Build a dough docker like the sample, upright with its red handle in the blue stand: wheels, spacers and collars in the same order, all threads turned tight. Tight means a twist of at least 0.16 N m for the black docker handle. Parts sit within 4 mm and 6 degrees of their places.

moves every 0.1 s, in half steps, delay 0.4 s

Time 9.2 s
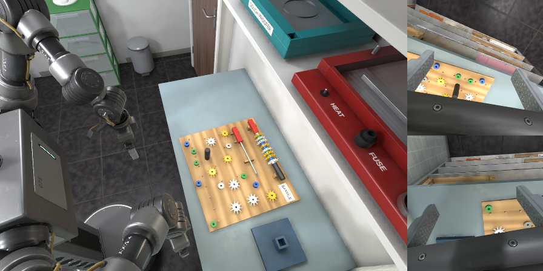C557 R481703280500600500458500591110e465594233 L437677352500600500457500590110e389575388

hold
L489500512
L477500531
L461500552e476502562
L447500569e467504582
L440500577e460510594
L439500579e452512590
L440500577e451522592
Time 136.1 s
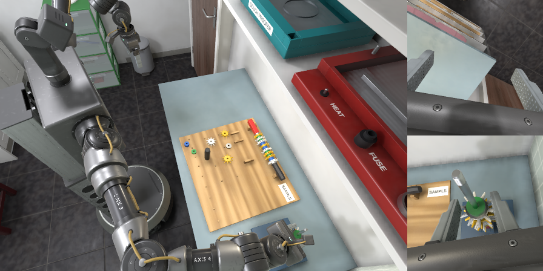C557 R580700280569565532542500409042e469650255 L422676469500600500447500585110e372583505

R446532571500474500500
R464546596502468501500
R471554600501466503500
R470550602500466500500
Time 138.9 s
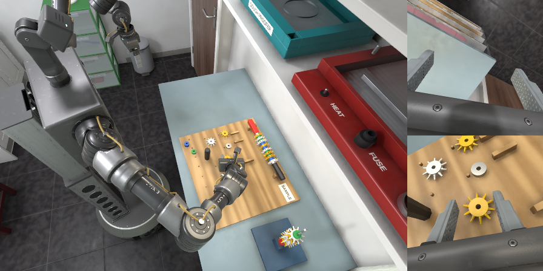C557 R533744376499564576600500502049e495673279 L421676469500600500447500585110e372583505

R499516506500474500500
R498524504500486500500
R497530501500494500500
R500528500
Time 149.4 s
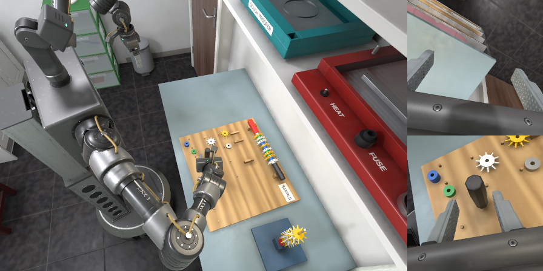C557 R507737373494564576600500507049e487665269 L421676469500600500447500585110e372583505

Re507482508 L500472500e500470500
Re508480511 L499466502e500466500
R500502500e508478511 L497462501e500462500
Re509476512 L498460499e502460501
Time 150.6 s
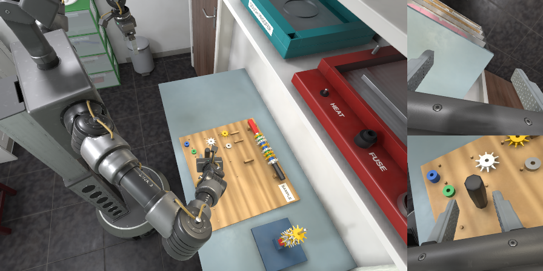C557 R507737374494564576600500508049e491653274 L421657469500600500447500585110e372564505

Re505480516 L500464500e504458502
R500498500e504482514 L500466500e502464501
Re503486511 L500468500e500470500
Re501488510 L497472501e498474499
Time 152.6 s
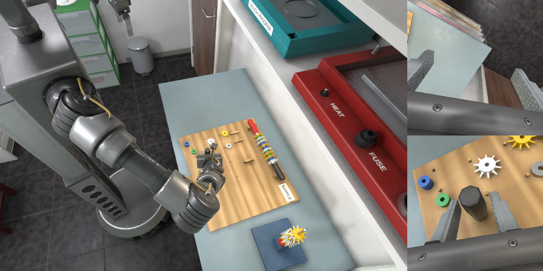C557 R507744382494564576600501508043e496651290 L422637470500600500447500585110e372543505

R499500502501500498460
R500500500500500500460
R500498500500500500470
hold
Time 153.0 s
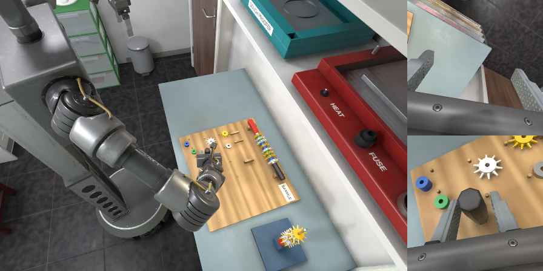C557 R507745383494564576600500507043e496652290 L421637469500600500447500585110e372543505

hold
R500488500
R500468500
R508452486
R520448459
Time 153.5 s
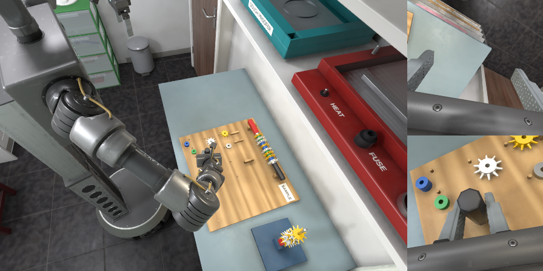C557 R507745383494564576600500507028e496652290 L421637469500600500447500585110e372543505

R533460431
R540480413
R545496404
R547502400
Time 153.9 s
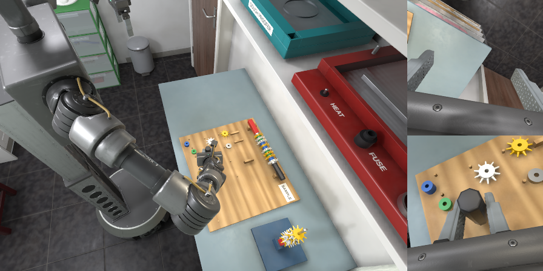C557 R509737379495564576600499507028e496646285 L421637470500600500447500585110e372543505

R549500401
R548500403
R543508407
R540520413
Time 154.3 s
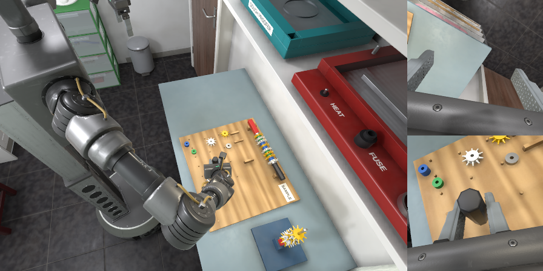C557 R518734360494564577600500507028e492640277 L421637469500600500447500585110e372543505

R530534437
R516544470
R503542495
R499530502
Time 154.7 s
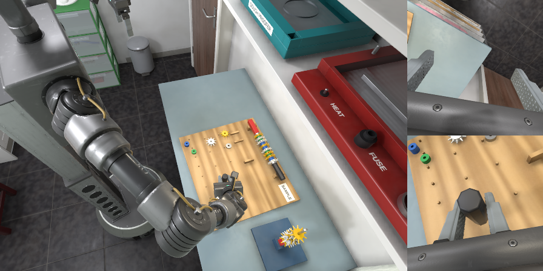C557 R527736340494564577600500508028e490639275 L421637469500600500447500585110e372543505

R499516502
hold
hold
hold
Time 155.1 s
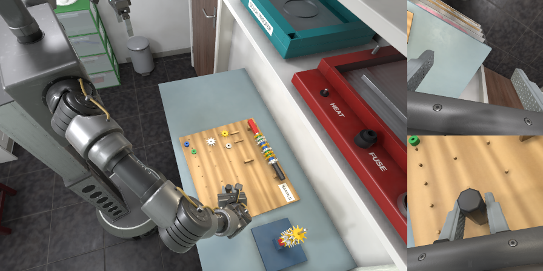C557 R529744336494564577600500508028e491645278 L422637469500600500447500585110e372543505

hold
R500500500500500500518
hold
hold
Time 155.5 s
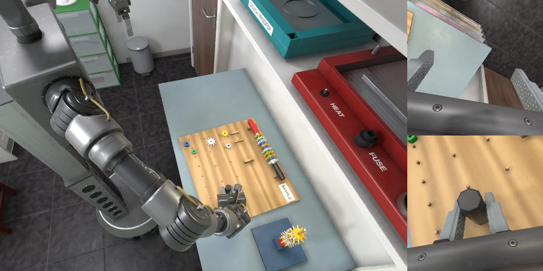C557 R529745336494564576600500507028e491646278 L421637469500600500447500585110e372543505

hold
R501498498
R502484483
R504464463
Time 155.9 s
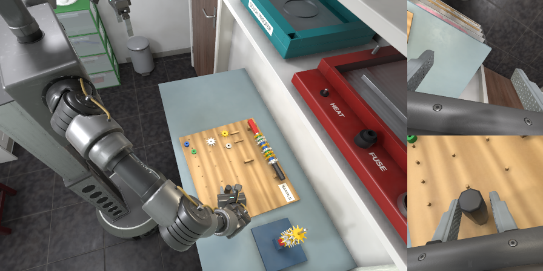C557 R529745336494564576600500507046e491646278 L421637469500600500447500585110e372543505

R504442446
R502426442
R497414469500504500500
R485414508500508500496
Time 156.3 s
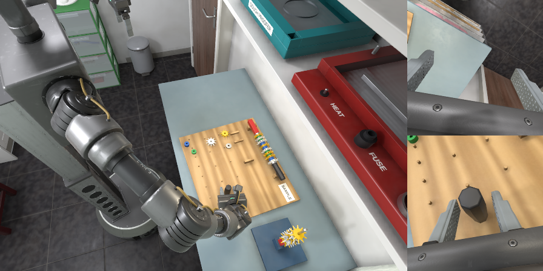C557 R530743334495564576600500507046e490645278 L422637469500600500447500585110e372543505

R469446549500516500500
R454484577500524500500
R444508590502530501500
R443512589502532501500
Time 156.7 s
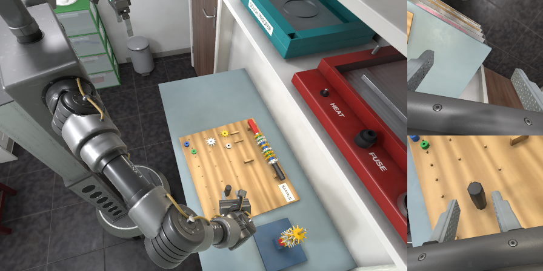C557 R529725326497564576600499504046e484630267 L421637469500600500447500585110e372543505

R443514589502532501500
R443516589500532500500e520528522
R443516589500532500500e525538529
R445512589500532500500
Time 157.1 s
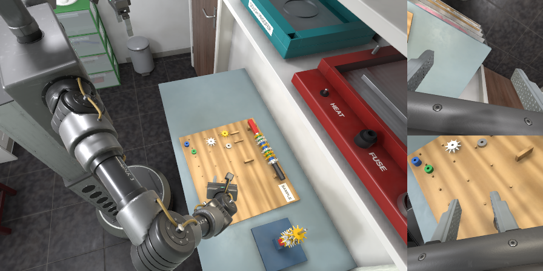C557 R518724343512564576599500485042e481628264 L421637470500600500447500585110e372543505

R441516589500532500500
R444516588501532498500
R444514586501532498500
R444518583500530500500
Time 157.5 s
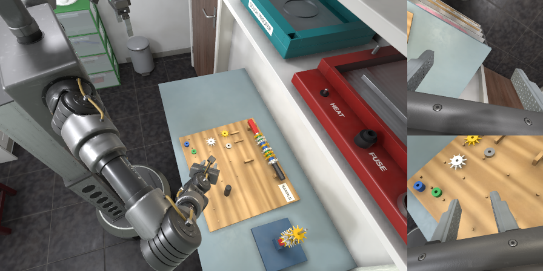C557 R508727360526564572594500466042e484633267 L421637469500600500447500585110e372543505

R451540569499526502500
R463560553500520500500e477610576
R479566530501512498500
R494558511
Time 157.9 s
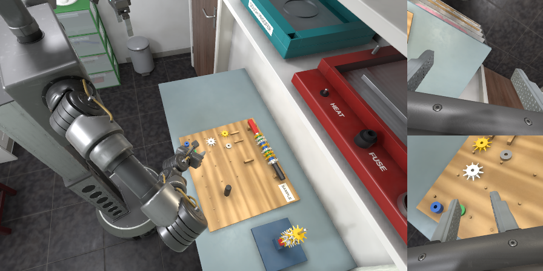C557 R495730380543564563582500443042e488657283 L421637469500600500447500585110e372543505

R503534499
R501512498500500500500
hold
hold
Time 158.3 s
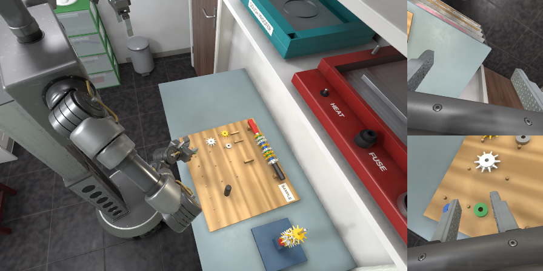C557 R490741387549564559577500436042e485672293 L421637470500600500447500585110e372543505

hold
hold
R503512504
R505524507
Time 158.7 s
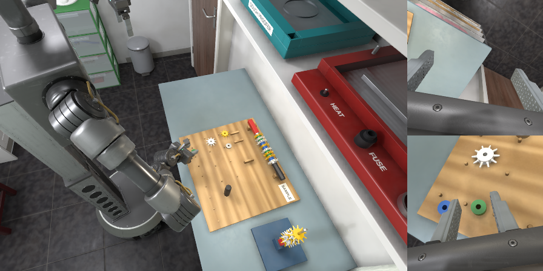C557 R490744387549564559577500436042e484674294 L421637469500600500447500585110e372543505

R507530508
R505528507
R504526505
R501522503
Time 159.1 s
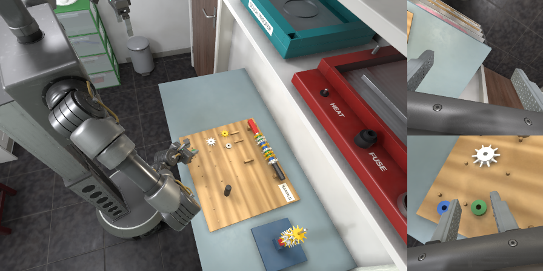C557 R491747388549564559577500436042e484675295 L421637469500600500447500585110e372543505

R500512500
R498504499
hold
R500500500498500499460
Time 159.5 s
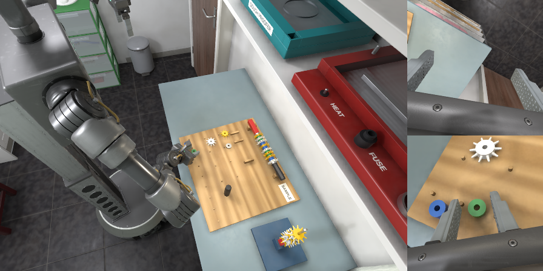C557 R492752389549564559577500436042e483677298 L421637470500600500447500585110e372543505

R500500500498500499460
R499498502500500500460
R500500500500500500470
R500500500
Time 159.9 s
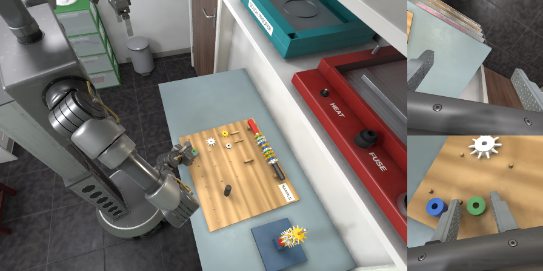C557 R492753389549564559577500436042e483678298 L421637469500600500447500585110e372543505

hold
R500496500
R500476500
R505454496
R519438474500504500500
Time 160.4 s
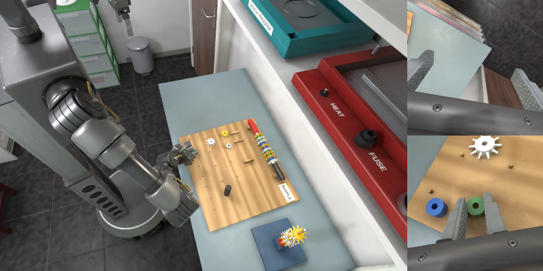C557 R492753389550564558577499436023e483678298 L421637469500600500447500585110e372543505

R537432449502506501500
R550434432503508499500e517422439
R559440425501510498500
R559444420501510498500
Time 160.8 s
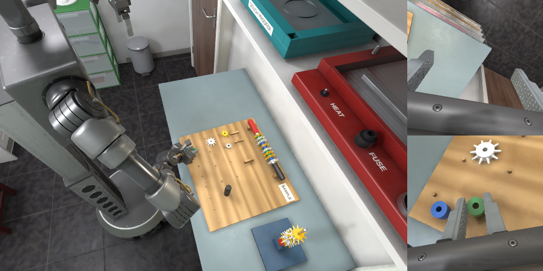C557 R492748389550564558577499436023e484676296 L421637469500600500447500585110e372543505

R559444420501510498500
R559442420501510498500
R559444420501510498500
R561442421503510499500
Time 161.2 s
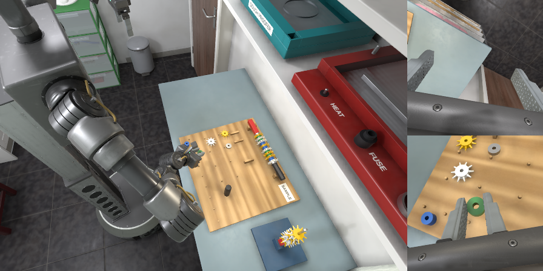C557 R503733374554564555572500431023e487656280 L421637469500600500447500585110e372543505

R559444420501510498500
R559444420500510500500
R559444420500510500500
R559442420501510498500
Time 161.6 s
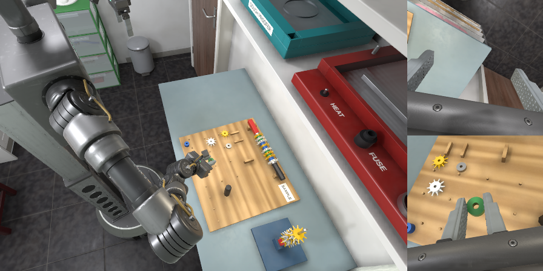C557 R515721357558563552567499426023e483638268 L421637469500600500447500585110e372543505

R559442420501510498500
R559442420501510498500
R560442419501510498500e457454474
R559444420501512498500
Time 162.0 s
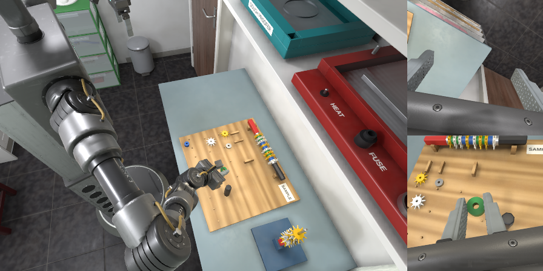C557 R526711342562562548562500421023e478625261 L421637469500600500447500585110e372543505

R559444420501512498500
R559444420500510500500
R561442421501510498500
R559442420501510498500
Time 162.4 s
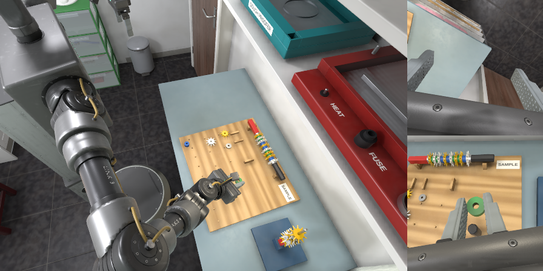C557 R538699326566561544556500417023e469613255 L421637469500600500447500585110e372543505

R560442419501510498500
R560444419501510498500e485492494
R559448420499510497500e495502497
R558466422499508497500
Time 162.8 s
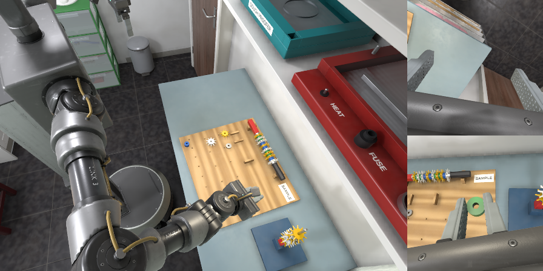C557 R552686307570560539549500413023e461605251 L421637469500600500447500585110e372543505

R556488426500506500500
R548504437
R536510451
R520510472
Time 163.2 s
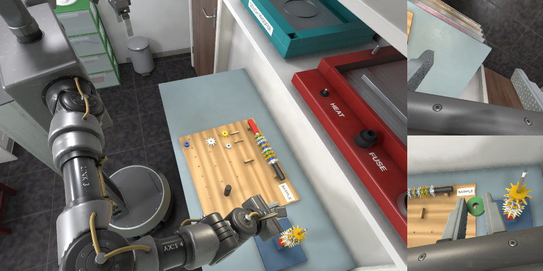C557 R563676292573559535544500410023e459605250 L421637469500600500447500585110e372543505

hold
hold
hold
hold
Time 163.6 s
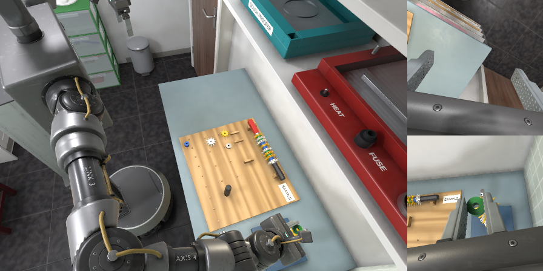C557 R573676278573559533541500409023e464608252 L422637469500600500447500585110e372543505

hold
R517500507
R531500514
R536504517
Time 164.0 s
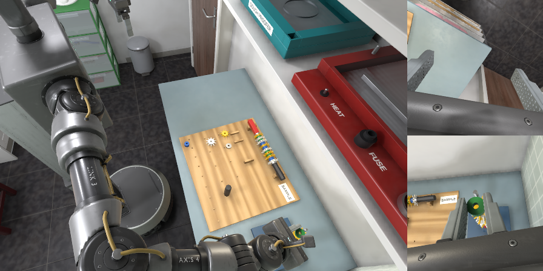C557 R573676277574559533541500409023e464608252 L421637469500600500447500585110e372543505

R530506516
R518504510
hold
hold
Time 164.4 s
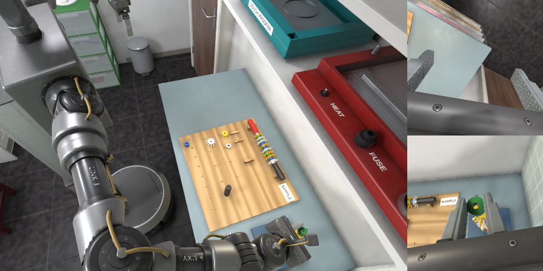C557 R576676279574559533541500409023e466609253 L421637469500600500447500585110e372543505

hold
hold
hold
R500502500
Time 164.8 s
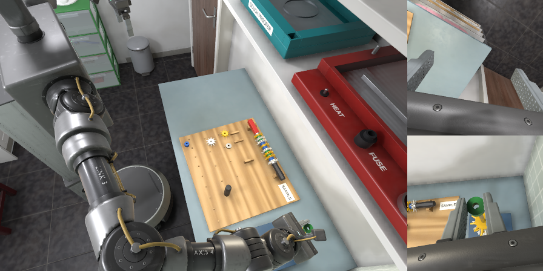C557 R580677281574559533541500409023e470612255 L422637469500600500447500585110e372543505

R500506500
R498508499
R497510501
R496510500
